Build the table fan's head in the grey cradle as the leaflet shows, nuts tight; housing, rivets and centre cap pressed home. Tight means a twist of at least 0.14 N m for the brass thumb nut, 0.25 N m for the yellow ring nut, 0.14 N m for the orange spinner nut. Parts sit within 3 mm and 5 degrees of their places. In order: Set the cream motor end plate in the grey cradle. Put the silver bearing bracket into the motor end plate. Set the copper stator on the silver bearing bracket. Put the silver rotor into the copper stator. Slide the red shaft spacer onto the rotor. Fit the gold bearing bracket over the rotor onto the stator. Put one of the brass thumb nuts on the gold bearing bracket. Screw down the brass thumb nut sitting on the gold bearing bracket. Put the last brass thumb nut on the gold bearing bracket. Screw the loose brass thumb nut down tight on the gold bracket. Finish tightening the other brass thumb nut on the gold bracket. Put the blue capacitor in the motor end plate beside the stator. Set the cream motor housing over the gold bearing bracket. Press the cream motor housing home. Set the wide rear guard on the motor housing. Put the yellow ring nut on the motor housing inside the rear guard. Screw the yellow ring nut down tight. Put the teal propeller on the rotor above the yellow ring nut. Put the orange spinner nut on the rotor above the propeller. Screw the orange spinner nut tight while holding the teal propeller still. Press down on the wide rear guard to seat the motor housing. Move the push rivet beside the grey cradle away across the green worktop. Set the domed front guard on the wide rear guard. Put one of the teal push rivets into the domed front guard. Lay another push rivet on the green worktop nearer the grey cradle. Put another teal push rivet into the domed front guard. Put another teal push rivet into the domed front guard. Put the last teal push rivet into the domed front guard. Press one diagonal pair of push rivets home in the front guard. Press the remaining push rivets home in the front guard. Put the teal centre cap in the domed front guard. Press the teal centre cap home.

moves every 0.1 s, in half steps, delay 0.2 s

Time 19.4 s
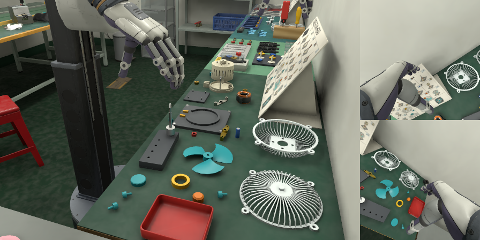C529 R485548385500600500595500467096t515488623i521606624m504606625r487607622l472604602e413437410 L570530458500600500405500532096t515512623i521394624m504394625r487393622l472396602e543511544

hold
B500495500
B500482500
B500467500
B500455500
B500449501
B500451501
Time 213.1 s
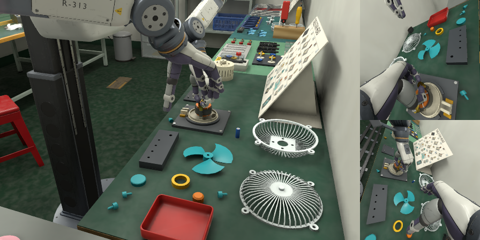C529 R505564394500600500575500566096t515488623i521606624m504606625r487607622l472604602e413499348 L517595450503600502458500591004t517468607i520441608m507456574r490459565l479461559e535521545

Lt497494498i502506498
Lt498494499
Lt496499500i502500500
Lt495502500i503496501
Li504495501
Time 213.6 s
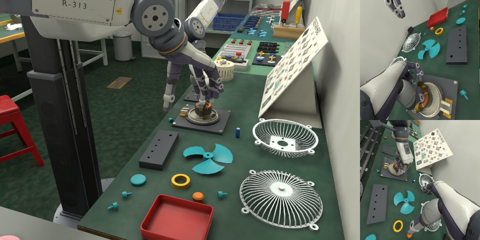C529 R504564394500600500575500566096t515488623i521606624m504606625r487607622l472604602e413499348 L517595450503600502458499591000t511466607i526445607m507456574r490459565l479461559e535521545

Lt500504500i500494501
Lt507504500i495495500
Lt511504500i490496500
Lt511503500i490497500
Lt507500499i494501499
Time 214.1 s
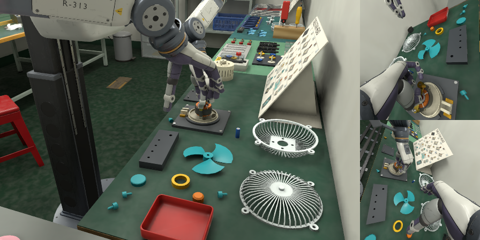C529 R505564394500600500575500566096t515488623i521606624m504606625r487607622l472604602e413499348 L517596450503600502458499591006t508469607i527438608m507456574r490459565l479461559e535521545

Lt503497499i498505499
Lt501494499i501508499
Lt499494500i501507499
hold
Lt497496499
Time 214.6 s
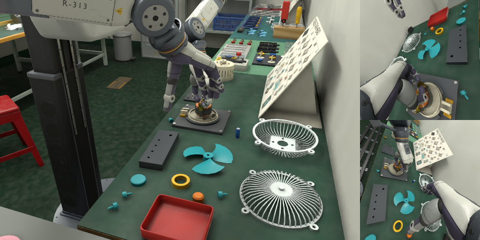C529 R505564394500600500575500566096t515488623i521606624m504606625r487607622l472604602e413499348 L517596450503600502458500591005t519469606i518440608m507456574r490459565l479461559e535521545

Lt497496498i502505497
Lt496495498i504505498
Lt496495498
Lt495494498i504506498
Lt496494498i503506498
Lt497493498
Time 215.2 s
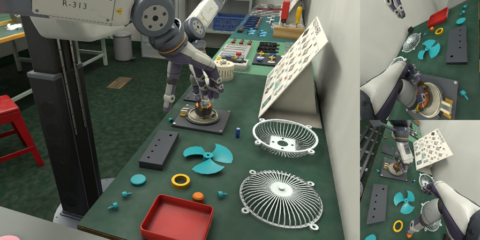C529 R504564394500600500575500566096t515488623i521606624m504606625r487607622l472604602e413499348 L517595450503600502458499591004t515468607i522441608m507456574r490459565l479461559e535521545

Lt499495499
Lt498498499i501501499
Lt496502500i503497500
Lt495503500i503495501
Lt499504500i502494501
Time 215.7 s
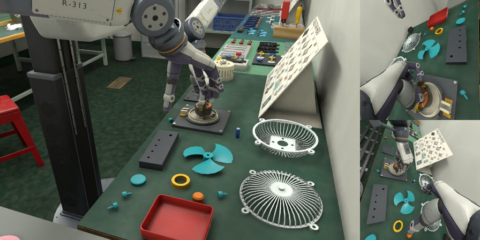C529 R504564394500600500575500566096t515488623i521606624m504606625r487607622l472604602e413499348 L516595450503600502458500591000t510465607i526445607m507456574r490459565l479461559e535521545

Lt505504500i497494501
Lt509503500i492495500
Lt510503500i490497500
Lt499500500i501500500
Lt501501500i499499500
